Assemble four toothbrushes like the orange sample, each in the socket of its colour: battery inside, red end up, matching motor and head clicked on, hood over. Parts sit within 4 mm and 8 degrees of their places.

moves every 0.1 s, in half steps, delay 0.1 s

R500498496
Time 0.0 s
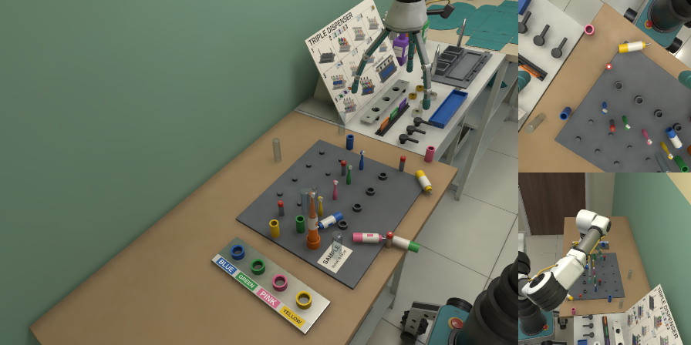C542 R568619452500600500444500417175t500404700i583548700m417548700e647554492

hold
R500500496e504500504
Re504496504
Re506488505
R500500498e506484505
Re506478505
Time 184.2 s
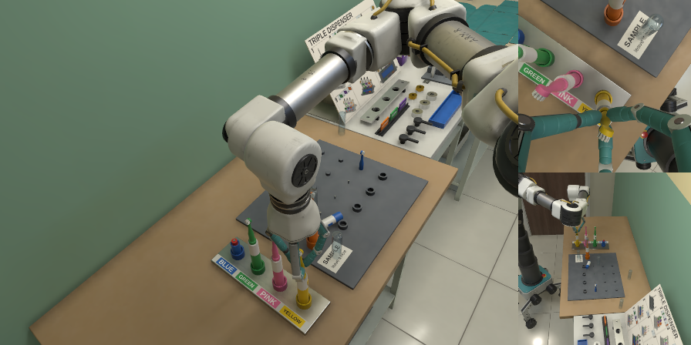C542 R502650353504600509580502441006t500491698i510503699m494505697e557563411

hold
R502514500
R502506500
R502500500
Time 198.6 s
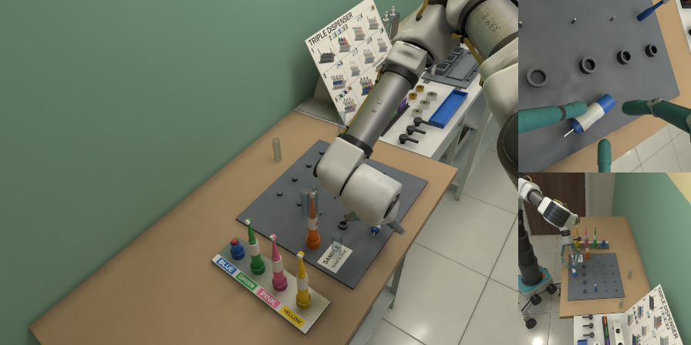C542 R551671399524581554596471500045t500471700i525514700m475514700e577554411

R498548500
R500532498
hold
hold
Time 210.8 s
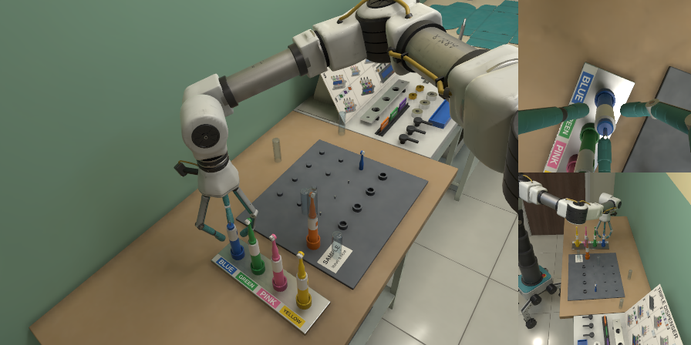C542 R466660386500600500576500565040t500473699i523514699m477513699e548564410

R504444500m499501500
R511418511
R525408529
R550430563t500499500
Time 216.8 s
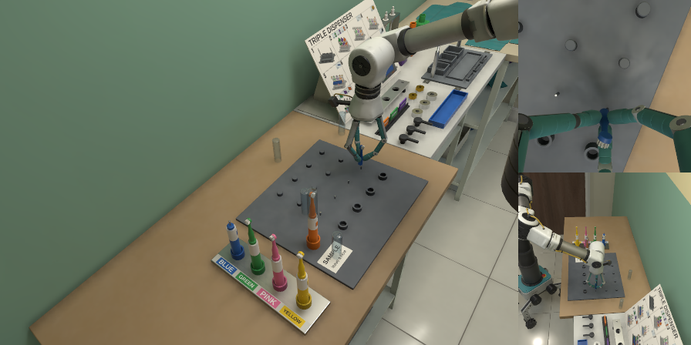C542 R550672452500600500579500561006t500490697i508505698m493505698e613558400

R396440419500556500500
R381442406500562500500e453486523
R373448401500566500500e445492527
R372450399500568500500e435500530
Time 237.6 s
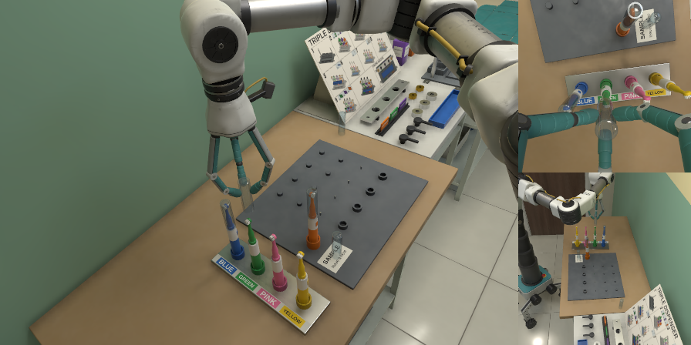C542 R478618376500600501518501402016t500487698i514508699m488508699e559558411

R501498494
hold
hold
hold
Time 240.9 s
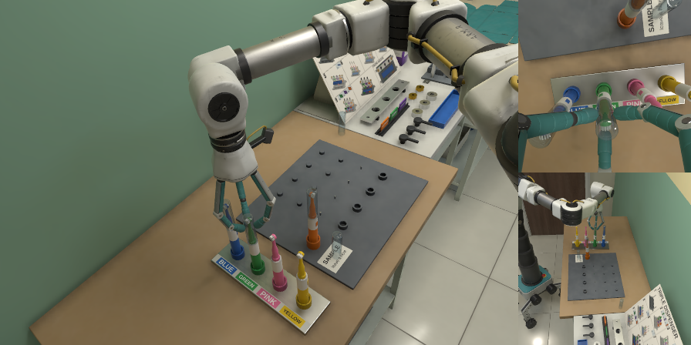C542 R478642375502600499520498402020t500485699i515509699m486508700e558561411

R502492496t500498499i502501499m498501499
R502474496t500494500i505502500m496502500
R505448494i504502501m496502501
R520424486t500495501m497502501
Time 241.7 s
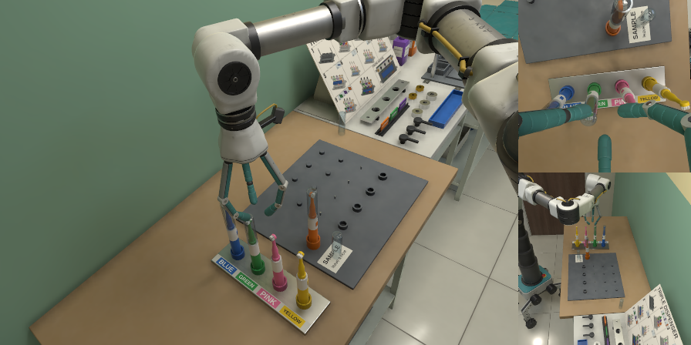C542 R486629372502600499520499402033t500477699i520512700m480511699e562557411

R644530484
R643534516500502500500e658416466
R637538540e658418452
R615556554500502502500e632436451
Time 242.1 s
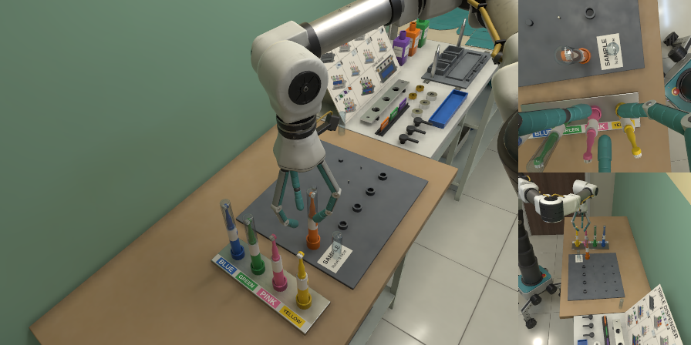C542 R508634371501600500520500402033t500477699i520512700m480512699e583546409

R593578556e590456461
R560594542e540482482
R535600528e502502500
R515588514
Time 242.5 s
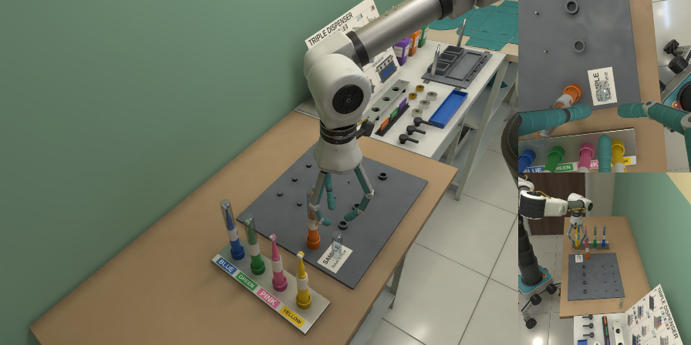C542 R523647379500600500519500402033t500477699i520512700m480512699e600537403

R506568505
R502540500
hold
R500504496
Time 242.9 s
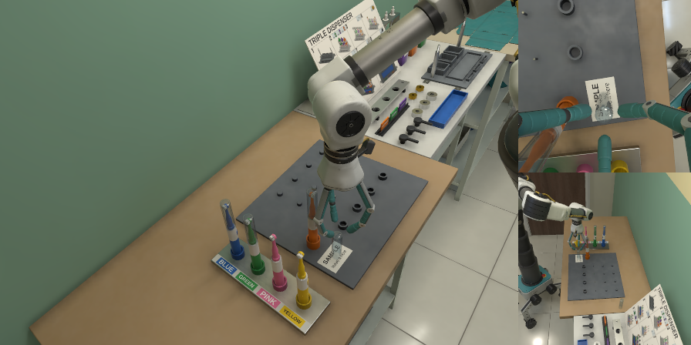C542 R524658381501600500519500402033t500477699i520512700m480512699e597539404

hold
hold
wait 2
R496498498
hold
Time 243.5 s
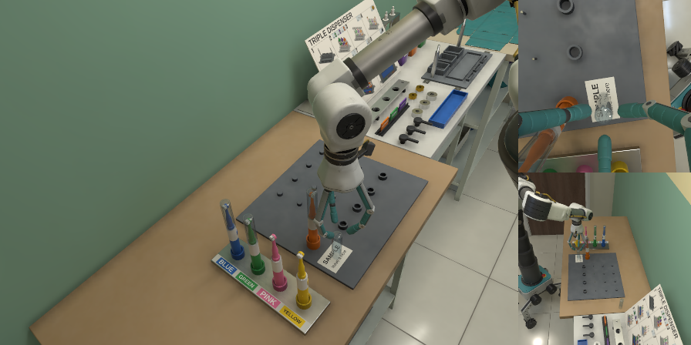C542 R524659381501600500519500402033t500477699i520512700m480512699e596540405

R496498498
hold
hold
R500518496500502502500
R500540496
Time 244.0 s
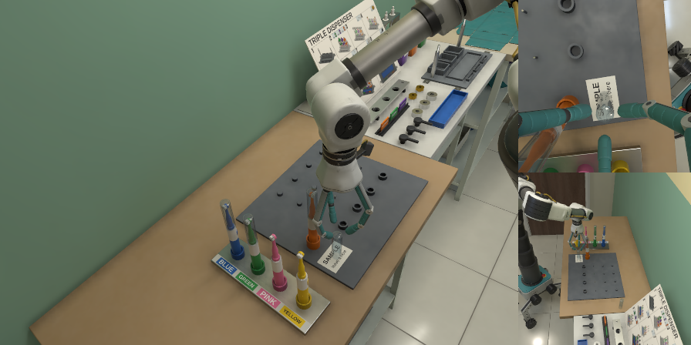C542 R524659381501600500519500402033t500477699i520512700m480512699e596540405

R502554496
R500552498502500502500
R500534498
R500516496
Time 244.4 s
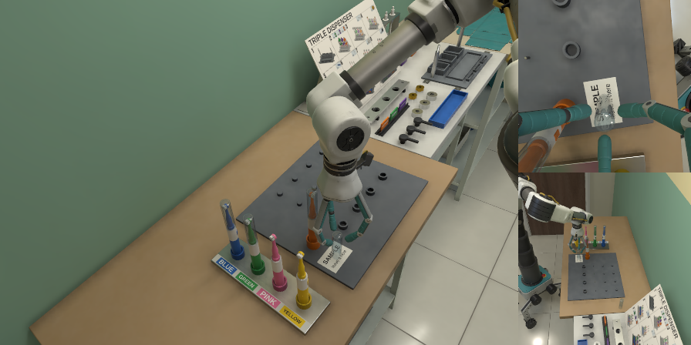C542 R524666381500600500519500402033t500477699i520512700m480512699e592542406

hold
R500498496500500500500
hold
R500498498
Rt500504500i496497500m504498500
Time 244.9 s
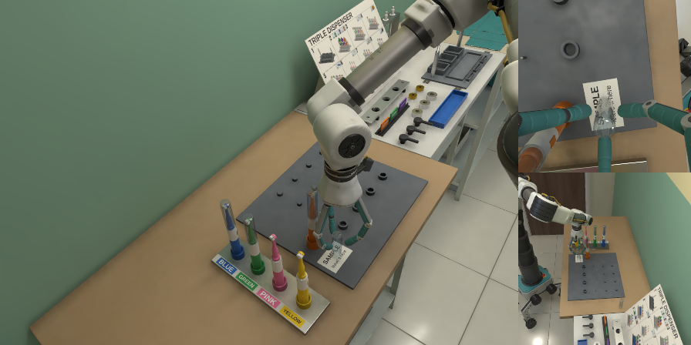C542 R524668381499600500519501402033t500477699i520512700m480512699e591543407

R502500498500496500500
Rt500504500i496497500m504498500
Rt500504500i496498500m504498500
R500498498t500504500m503498500
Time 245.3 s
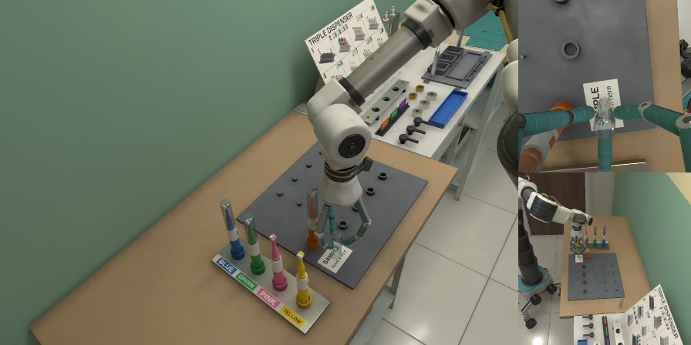C542 R524669381499600500520500402024t500481699i516509700m484509699e591543407

Rt500502500i496498499m503498499
R500482498t500508497i488493495m511493496
R500456496t500514495i480489492m519489492
R495416489t500516494i478488491m521488491e542480482
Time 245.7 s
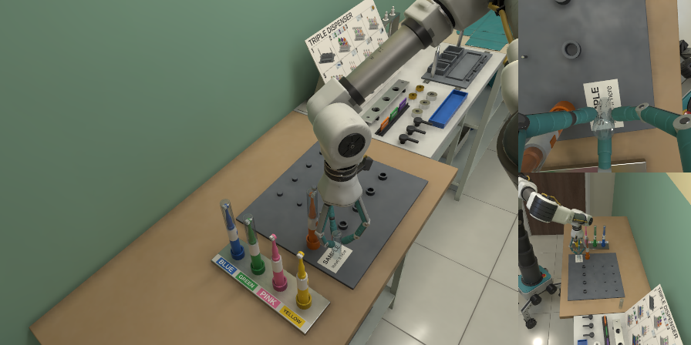C542 R524668381499600500520500402018t500485699i513507699m487508699e591542407

R488380481i479488491m521488491e550478479
R475356465e542482482
R465348448e517492492
R451354431500502498500e481512510
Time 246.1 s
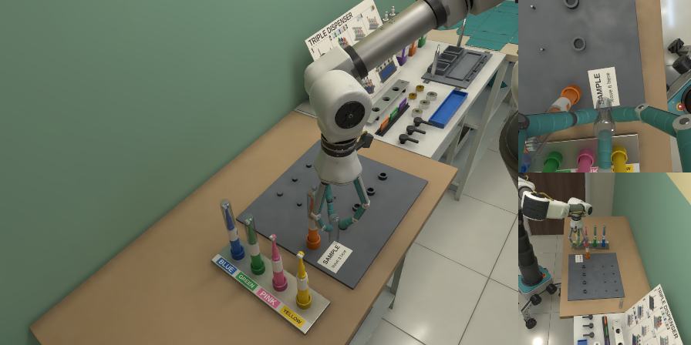C542 R521648378499600500520501402016t500486698i512507699m487508699e598539404

R438366415
R431384407
R427404404
R435426411
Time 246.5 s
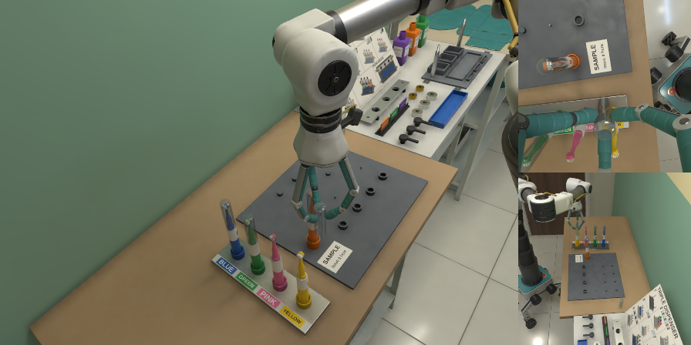C542 R512627365499600501519501402016t500486698i512507699m487508699e591542407

R447448426
R465466448
R481482470
hold
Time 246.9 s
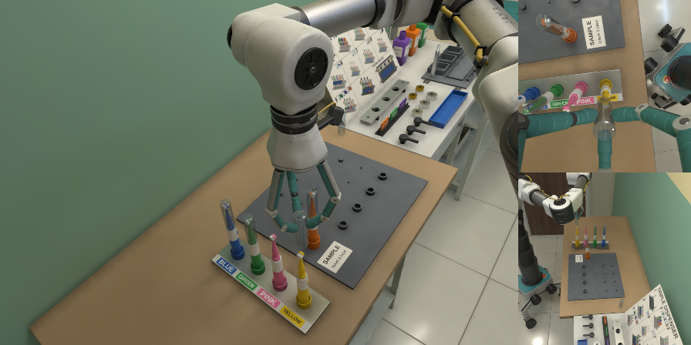C542 R503619354500600501519501402016t500486698i512507699m487508699e571552411

hold
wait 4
R504498496
hold
hold
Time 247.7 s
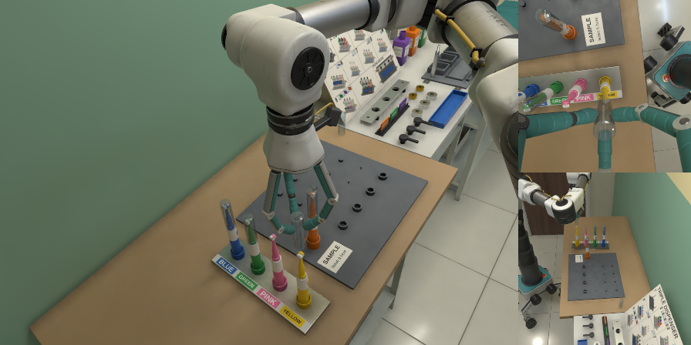C542 R502618353500600500519500402016t500486698i512507699m487508699e568553411

hold
hold
R502514498498500502500
R504528498
R504538498
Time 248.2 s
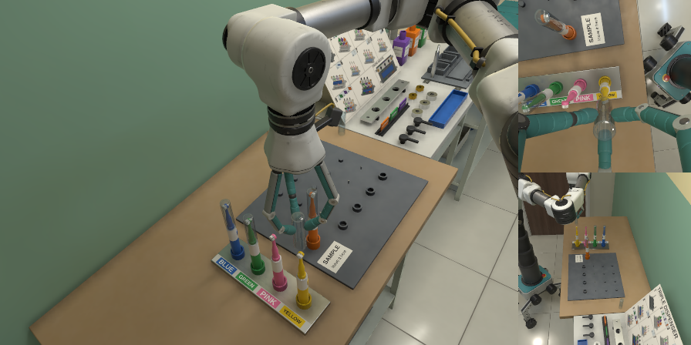C542 R503619353500600500519500402016t500486698i512507699m487508699e568553411

R504538496498500500500
R502546496
R500556496
R502566496
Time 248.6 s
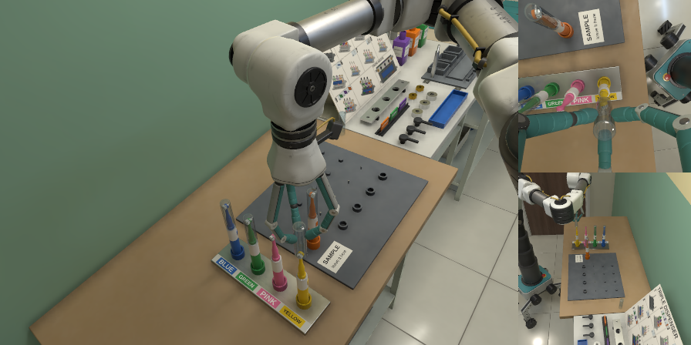C542 R503626353499600499519499402016t500486698i512507699m487508699e570552411

R502570496
R502566498
R502556498
R502534498
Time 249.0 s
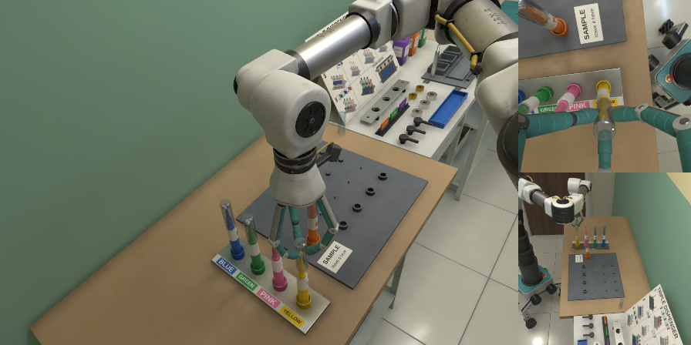C542 R503637353500600499519499402016t500486698i512507699m487508699e569553411

R502516496
hold
hold
hold
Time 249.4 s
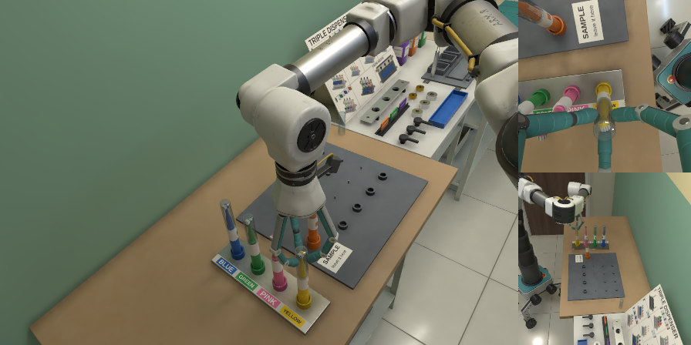C542 R503642353500600499519499402016t500486698i512507699m487508699e568553411

R500498496500502500500t500507498i490493496m511494496
R500498496500504500500t500501500i500500501m500500501
Rt500499500i501501500m499500500
Rt500498500i501501500m499501500
Rt500498500i501501499m499501499
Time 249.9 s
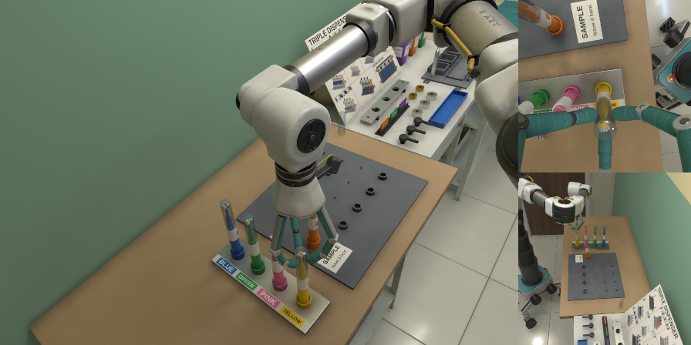C542 R503642353500600499518499402020t500484699i514508700m486509700e568554411

R502492498t500498500i502501500m498501500
R502472498t500495500i505503500m495502500
R504446502500504500500
R511428529502516500500t500496501i504502500e559468496
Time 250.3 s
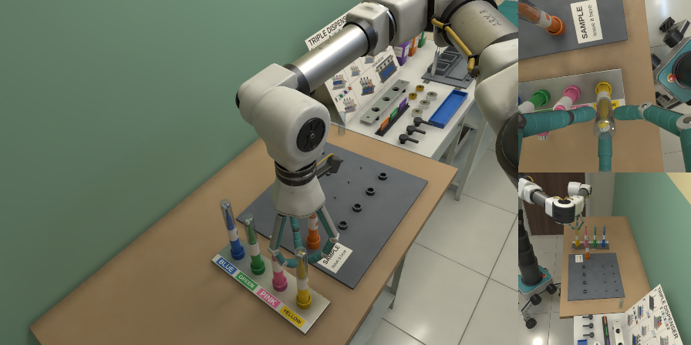C542 R503641353500600499517499402026t500481699i516510699m483510699e568553411

R522424563502530500500e588448485
R534442600502542500500e619432474
R543466627502548500500e634432465
R548490644504552500500
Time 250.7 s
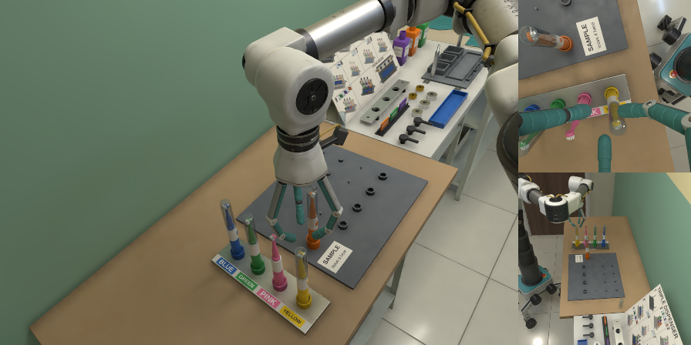C542 R505630361499600499504499400033t500477699i520512699m480511699e579547410

R547506649504552502500
R547514651504554502500
R547520649504554502500e570470465
R547524649506554503500e553482473
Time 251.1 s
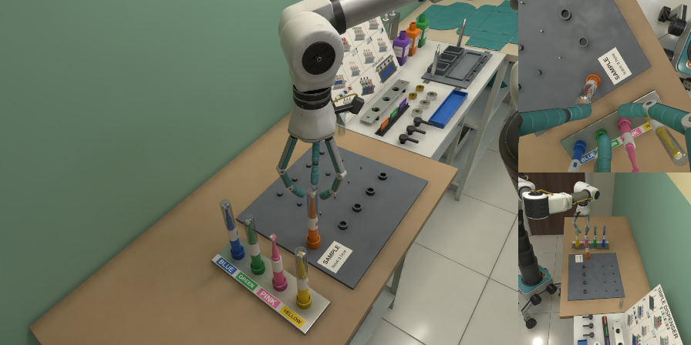C542 R512630386499600501475501403033t500477700i520512699m480511699e598537403

R547528649506552503500e540492480
R547530649506552503500e523500488
R547532648504552502500e511504495
R545532647504552502500e502510502
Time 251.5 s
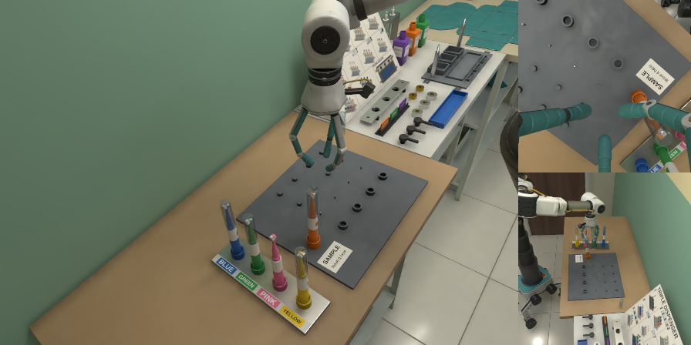C542 R520635411498600503447502415033t500477700i520512699m480511699e606535399

R545534647506552503500e493516507
R543534647506552503500e487524513
R544536645506552505500e478528518
R544536645506552505500e474536521
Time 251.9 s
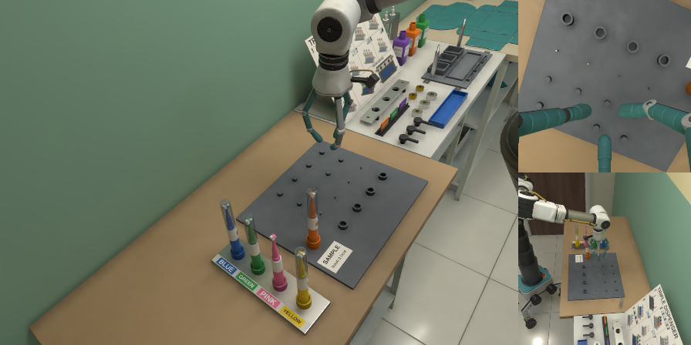C542 R527641437498600505424502435033t500477700i520512699m480511699e606536399

R546536645506552505500
R546538645506552505500
R546538645506554505500
R544540645506552505500
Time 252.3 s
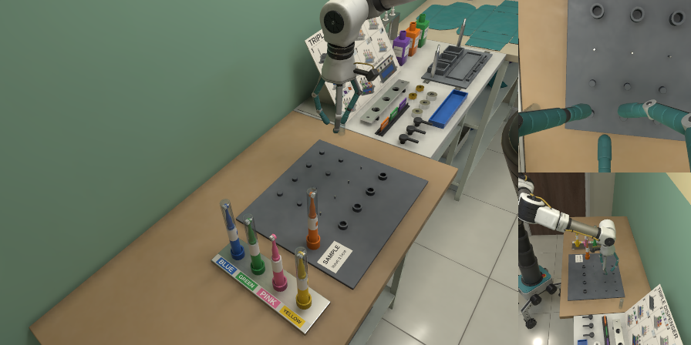C542 R534647461498600507408501461033t500477700i520512699m480511699e602541403

R542540641506552505500e424568535
R539542631503548506500
R535540614503542506500
R525536587504534504500
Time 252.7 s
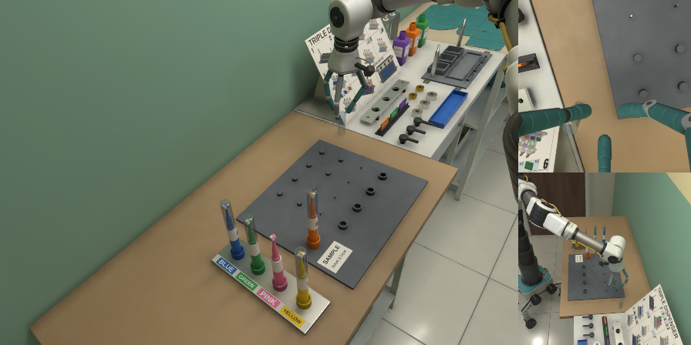C542 R541655486497600509401498490033t500477700i520512699m480511699e592551408

R518528560506524503500
R509514533506516501500
hold
hold
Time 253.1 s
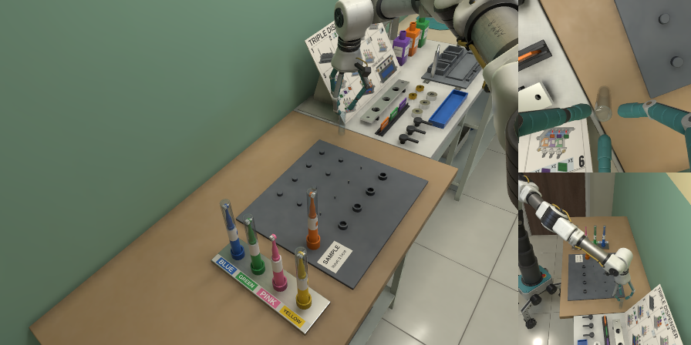C542 R545661499497599511400496506033t500477700i520512699m480511699e581559410

R501496490
hold
hold
R502518484
